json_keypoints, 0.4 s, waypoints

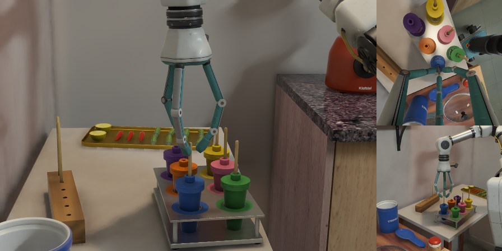R 437 -188 969, -5 5 -100, -47 88 6, 18, tips 0 -15 200, 13 8 200, -14 8 200. Camera 657 807 1301, -20 -94 -28, -98 21 1
{"arm": {"points": [442.8, -193.2, 1089.1, 446.0, -204.6, 968.1, 428.2, -170.8, 970.5], "thumb": [0.0, -15.3, 199.6], "index": [13.4, 7.9, 200.2], "middle": [-13.6, 8.1, 200.0]}}

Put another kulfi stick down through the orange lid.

{"arm": {"points": [483.0, -227.3, 1126.9, 486.2, -238.7, 1006.0, 468.3, -204.9, 1008.4], "thumb": [0.0, -15.4, 199.6], "index": [13.4, 7.8, 199.2], "middle": [-13.3, 8.0, 199.9]}}
